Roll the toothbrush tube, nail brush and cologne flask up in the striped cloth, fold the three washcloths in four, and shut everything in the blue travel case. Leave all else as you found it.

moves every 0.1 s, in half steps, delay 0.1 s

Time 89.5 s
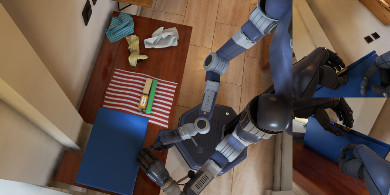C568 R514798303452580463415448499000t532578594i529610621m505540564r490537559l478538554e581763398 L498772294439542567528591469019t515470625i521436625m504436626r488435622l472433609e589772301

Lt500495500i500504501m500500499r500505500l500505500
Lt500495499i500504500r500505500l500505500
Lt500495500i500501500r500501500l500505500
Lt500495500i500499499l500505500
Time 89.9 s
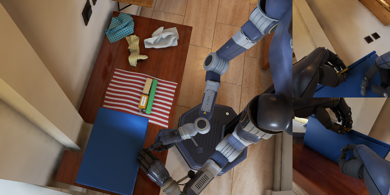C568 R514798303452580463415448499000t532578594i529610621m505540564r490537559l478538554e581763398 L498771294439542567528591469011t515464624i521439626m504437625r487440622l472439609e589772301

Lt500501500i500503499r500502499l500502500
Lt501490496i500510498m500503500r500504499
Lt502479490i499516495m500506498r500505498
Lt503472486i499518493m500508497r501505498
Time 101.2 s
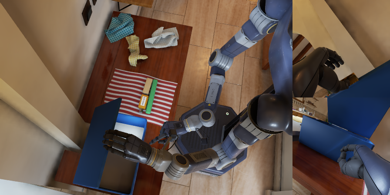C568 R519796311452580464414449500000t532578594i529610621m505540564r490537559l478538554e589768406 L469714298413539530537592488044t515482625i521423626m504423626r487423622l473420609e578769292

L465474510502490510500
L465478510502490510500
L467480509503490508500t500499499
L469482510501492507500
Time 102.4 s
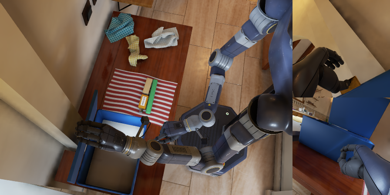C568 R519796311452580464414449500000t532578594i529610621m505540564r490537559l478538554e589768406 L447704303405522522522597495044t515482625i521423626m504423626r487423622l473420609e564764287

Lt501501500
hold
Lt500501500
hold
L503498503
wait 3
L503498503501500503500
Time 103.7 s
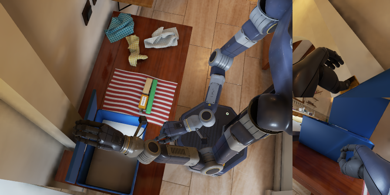C568 R519796311452580464414449500000t532578594i529610621m505540564r490537559l478538554e589768406 L446705304404520522519598496046t515484624i521423626m504423626r487423622l473420609e563763286

L493500506500500504500e492500512
L491498505502500505500t499499500
L492496503
L494498504500500504500
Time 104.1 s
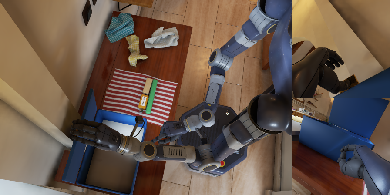C568 R519796311452580464414449500000t532578594i529610621m505540564r490537559l478538554e589768406 L443705304404516522516599497045t515483624i521423626m504423626r487423622l473420609e562763289

L494496504
L491496505501500503500
L491496505503500503500
L493498506t501500500
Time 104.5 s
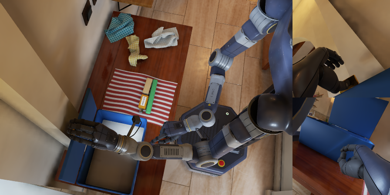C568 R519796311452580464414449500000t532578594i529610621m505540564r490537559l478538554e589768406 L441705305403514522514599497045t514483624i521423626m504423626r487423622l473420609e559763293

L493498506
L492496503
L492496503
L492496503
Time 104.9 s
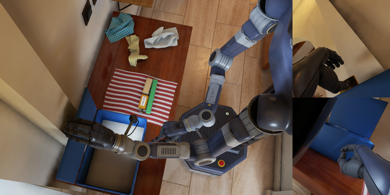C568 R519796311452580464414449500000t532578594i529610621m505540564r490537559l478538554e589768406 L438705305403513522513599498045t515483625i521423626m504423626r487423622l473420609e557763295

L494496504
L494498504
hold
L501498503
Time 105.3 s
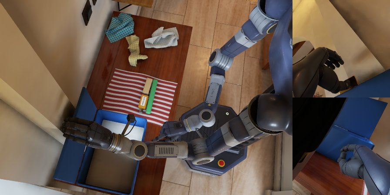C568 R519796311452580464414449500000t532578594i529610621m505540564r490537559l478538554e589768406 L436705306403513522513599498045t515483624i521423626m504423626r487423622l473420609e555762296

hold
hold
L501498503499500502500
L501498503499500506500
L498498504501500507500
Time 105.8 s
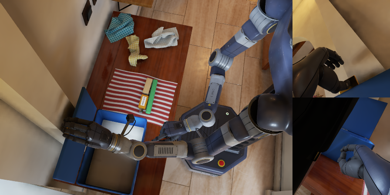C568 R519796311452580464414449500000t532578594i529610621m505540564r490537559l478538554e589768406 L436705306403512522512599498045t515483624i521423626m504423626r487423622l473420609e555762296

L497500503
L497498503t499501500
hold
hold
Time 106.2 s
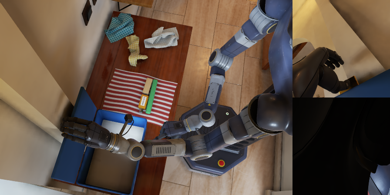C568 R519796311452580464414449500000t532578594i529610621m505540564r490537559l478538554e589768406 L435705306403510522510600498045t515483624i521423626m504423626r487423622l473420609e554762299

L515498500
L528496497499500497500
L533496495498500495500
L532494497498500495500e524506467
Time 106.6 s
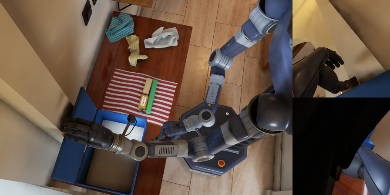C568 R519796311452580464414449500000t532578594i529610621m505540564r490537559l478538554e589768406 L438704306403511522511599498046t515484624i521423626m504423626r487423622l473420609e556763298

L529496498499500493500e523502458
L529498500498500490500
L529498500496500489500e524492447
L529498500498500490500e522492451
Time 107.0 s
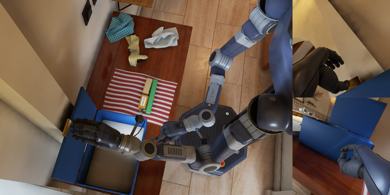C568 R519796311452580464414449500000t532578594i529610621m505540564r490537559l478538554e589768406 L444705305404518522517598496046t515484624i521423626m504423626r487423622l473420609e562763288

L530498502498502490500e520496470
L528498502498502490500e517500488
L517498501e508502497
L506500501501500498500e501500498
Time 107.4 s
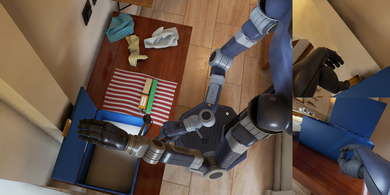C568 R519796311452580464414449500000t532578594i529610621m505540564r490537559l478538554e589768406 L450705304406525522524597494046t515484624i521423626m504423626r487423622l473420609e566762282

Le499500497
hold
hold
R507490519503500497500 L527508512496502489500t500496500i500505500m500504500r500504500l500503500
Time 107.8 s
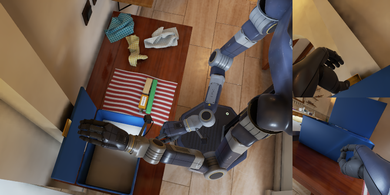C568 R519796311452580464414449500000t532578594i529610621m505540564r490537559l478538554e589768406 L450705304406525522525597495046t515484624i521423626m504423626r487423622l473420609e567763282

R514482537508500493500 L549522522493504477500t501495499i500503499m500502499l500505500
R517480545509500491500 L557528524494504475500t501485498i500508499m500504499
R515482544510500493500 L556528521494504475500t500497500i500502500m500501500
R512482541510500493500 L553528518493504473500t501490498i500507499m500504499
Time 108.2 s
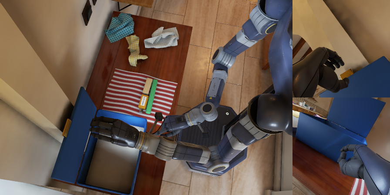C568 R522793319457584468411454498000t532578594i529610621m505540564r490537559l478538554e594770409 L460711308411540523539592490032t515475623i521429625m504427625r487427622l473425609e571767289

R512482541509500491500 L553528520493504473500t500505501i500498500m500501500
R513482543510500492500 L554528522492504474500
R516482542510500492500 L554530522492504474500i500496501m500499501
R516482542509500491500 L554528522493506473500
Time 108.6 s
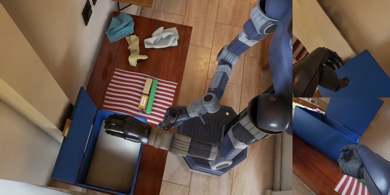C568 R524789328462589475409459494000t532578594i529610621m505540564r490537559l478538554e600771413 L472718312422559522556581483034t515477624i521429625m504428625r487427622l473425609e575769292

R513482543509500491500 L554530522493506473500
R511484543510500492500 L555536525492506474500
R512486545510502492500 L554542527490508474500
R512490551507504490500 L554544527489510475500
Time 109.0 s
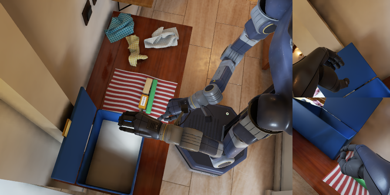C568 R527786338469593481406467492000t532578594i529610621m505540564r490537559l478538554e605772415 L484727317436574521570567476036t515478624i521428626m504428625r487427622l473425609e578770294

R510494555508506488500 L554544527489510475500
R507496558508506488500 L554546527489510475500
R507498558506506487500 L554546527490510474500
R509498557507508485500 L554546527490510474500
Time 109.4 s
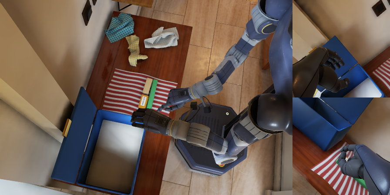C568 R529785350476596487403476494000t532578594i529610621m505540564r490537559l478538554e611773416 L497738323453586519579550466036t515478624i521428626m504428625r487427622l473425609e582771297

R507496556508508486500 L552546526489508475500
R507498556508506488500 L551546528489508475500
R507498556508506488500 L551548528489510475500
R507496558508508488500 L542554523488508477500
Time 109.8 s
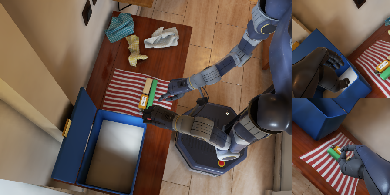C568 R531784363486599493401486498000t532578594i529610621m505540564r490537559l478538554e615773416 L509749328472595514585531457036t515478624i521428626m504428625r487427622l473425609e585772301

R507498556508508488500 L533560519488508479500
R508500554506506487500 L529564518489508480500
R507504552504506486500 L527566517489508480500
R504510548502506490500 L528566520489508480500
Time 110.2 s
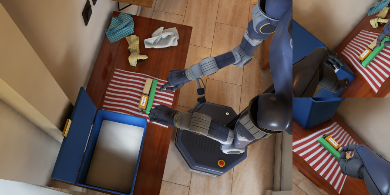C568 R533784376495600499400495503000t532578594i529610621m505540564r490537559l478538554e617773415 L516763332488599507586513450036t515478624i521428626m504428625r487427622l473425609e593773307

R503512543501506492500 L527560519489506482500
R502508525 L517536510493504490500
hold
L501500498500500500500
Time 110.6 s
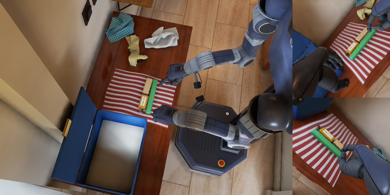C568 R533786383500600499400500506000t532578594i529610621m505540564r490537559l478538554e619773415 L521774335499600501584501446036t515478624i521428626m504428625r487427622l473425609e600772312

R503498499
hold
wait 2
L501500498
hold
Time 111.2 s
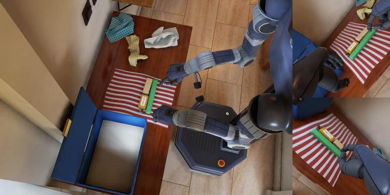C568 R533786383500600500400500506000t532578594i529610621m505540564r490537559l478538554e620773415 L521774335499600501584501446036t515478624i521428626m504428625r487427622l473425609e600772312

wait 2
Rt500498502i499500500 L502498501
Rt499485515i497499501m500498511r500498504l501499501
Rt494456530i495498502m500510540r500499528l502494512
Rt489429529i494494503m499541557r498521555l500506541
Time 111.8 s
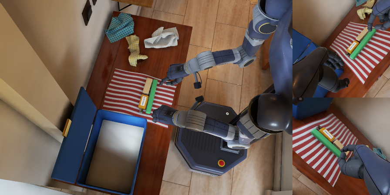C568 R533786383500600500400500506000t532575598i528610622m505539566r490537560l478538554e620773415 L521774335499600501584501446036t515478624i521428626m504428625r487427622l473425609e600772312

Rt487432516i495496502m499565547r498556557l495540553
Rt488449500i497498501m499556522r498569534l491570534
Rt492474495m499530503r500544509l496557509
Rm500511499r500517499l497531493
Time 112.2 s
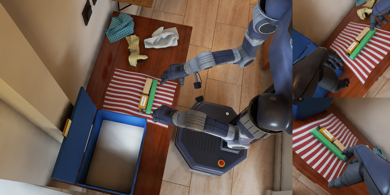C568 R533786383500600500400500506086t519500626i521606624m504596626r488583624l475572610e620773415 L521774335499600501584501446036t515478624i521428626m504428625r487427622l473425609e600772312

Rr500509498l500511495
R502502501t500511501i500492501m500492500r499496499l500493503
R502508501t500516501i500488501m500488500r500491499l500493504
R502512501t500514501i500487501m500489500l500490504
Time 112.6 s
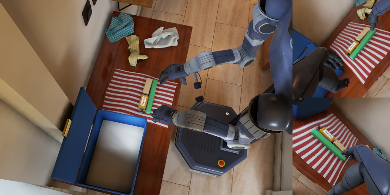C568 R533787383500600500400500506096t515490624i521604625m504604625r488603622l472601604e620773415 L521774335499600501584501446036t515478624i521428626m504428625r487427622l473425609e600772312

R500512500t500511500i500488500m500489500r500489500l500488502
R500512500t500512500i500488500m500488500r500488500l500488502
R502510501t500512500i500489500m500488500r500488500l500486501
R502510501t500511500i500489500m500488500r500488500l500495500
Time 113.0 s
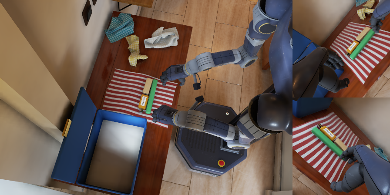C568 R533789383500600500400500506064t515508625i521586626m504588626r488587622l472584609e621772414 L521774335499600501584501446036t515478624i521428626m504428625r487427622l473425609e600772312

R502512501t500499500i500499500m500499500r500495500l500499500
R502512501t500507499i500496499m500498499r500496500l500499500
R502512501t500501500i500496500m500496500r500497500l500497500
R502512501t500504500m500495500
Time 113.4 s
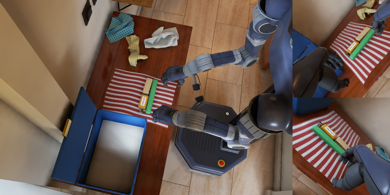C568 R533792383500600500400500506049t515516625i521579625m504581625r488577622l472579610e623772414 L521774335499600501584501446036t515478624i521428626m504428625r487427622l473425609e600772312

R502510501i500497500m500495500
R502510501t500508499i500496500m500498500
R503512499t501519496i500491498m500496499
R501512498t500504500i500497500m500498500
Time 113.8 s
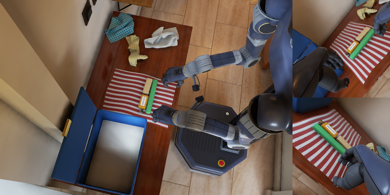C568 R533795384500600500400500506038t515521624i521573625m504575625r488574622l472576609e625772414 L521774335499600501584501446036t515478624i521428626m504428625r487427622l473425609e599772312

R502512501t500494501i500503500m500499500
R502510501t499489502
R502510501
R502512501
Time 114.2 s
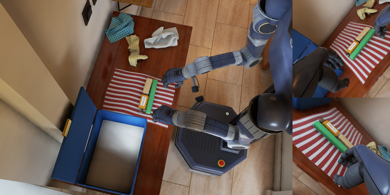C568 R533797383500600500400500506035t515523624i521572625m504573625r488574622l472576609e626772413 L521774335499600501584501446036t515478624i521428626m504428625r487427622l473425609e599772312

R502512501
R500508500
hold
R502500501
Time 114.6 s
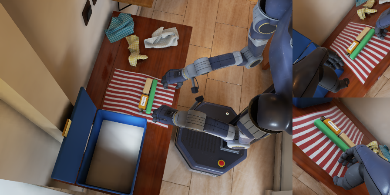C568 R533800384500600500400500506037t515521624i521573625m504573625r488574622l472576609e627772413 L521774335499600501584501446036t515478624i521428626m504428625r487427622l473425609e599772312

hold
hold
R502500501
R503504499
R503508499
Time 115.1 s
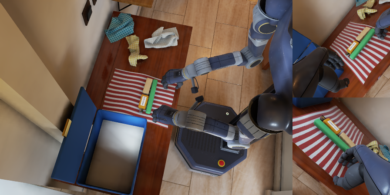C568 R533800384500600500400500506037t515521624i521573625m504573625r488574622l472576609e627772413 L521774335499600501584501446036t515478624i521428626m504428625r487427622l473425609e599772312

R503508499
R502508501
R502508501
R502508501
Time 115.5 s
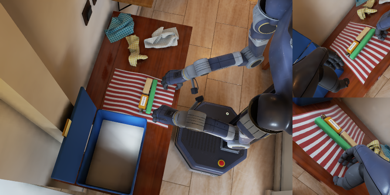C568 R533802384500600500400500506037t515521624i521573625m504573625r488574622l472576609e628772413 L521774335499600501584501446036t515478624i521428626m504428625r487427622l473425609e599772312

R500508500
R500508500
R502500501m499501501
hold
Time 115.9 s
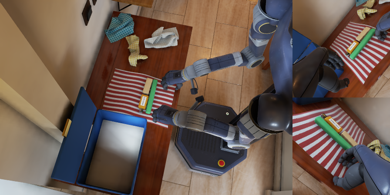C568 R533803384500600499400500506038t515520624i521573625m504572625r488574622l472576609e628771413 L521774335499600501584501446036t515478624i521428626m504428625r487427622l473425609e599772312

R503500499m499501501
R503500499m500502500
hold
hold
hold
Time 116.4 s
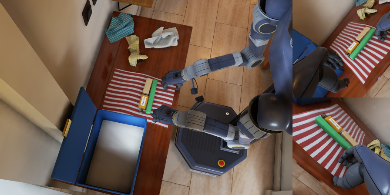C568 R533803384500600500400500506038t515520625i521573625m504573625r488574622l472576609e628772413 L521774335499600501584501446036t515478624i521428626m504428625r487427622l473425609e599772312

hold
R503502499m500501501
R503504499i500500501
hold
hold
R502506501
hold
hold
Ri500501500
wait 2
Rt500505500i500494500m500495500r500495500l500496500
hold
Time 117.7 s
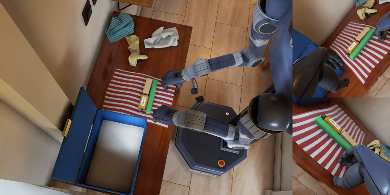C568 R533803384499600499400499506037t515520625i521572626m504573625r488574622l472576609e629771413 L521774335499600501584501446036t515478624i521428626m504428625r487427622l473425609e599772312

Rt500505500i500494500m500495500r500495500l500496500
R504504500t500505500i500493500m500495500r500495500l500495500
Rt500505500i500493500m500495500r500495500l501495500
R504506500t500505500i500493500m500495500r500494500l501494500
